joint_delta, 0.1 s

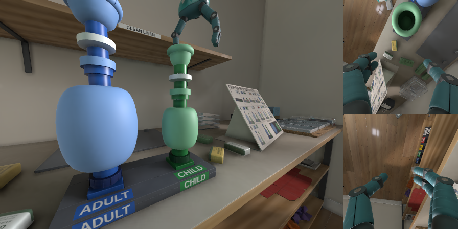R joints 113 101 -79 121 103 -85 -11, 432 -337 126, 0 0 -100, 55 84 0, 56, tips 0 -37 146, 12 36 147, -12 36 147. L joints 146 45 -80 63 -62 107 129, 546 53 349, -3 -6 -100, 27 96 -7, 101, tips 0 59 145, 12 -58 147, -12 -58 147. Torso joints 360. Base. Camera 181 24 184, 96 26 -11, 26 -97 0

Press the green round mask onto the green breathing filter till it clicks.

R500500500501500500500501t500500500i500500500m500500500 L495475493458485495481501t500500500i500500500m500500500 B500500500
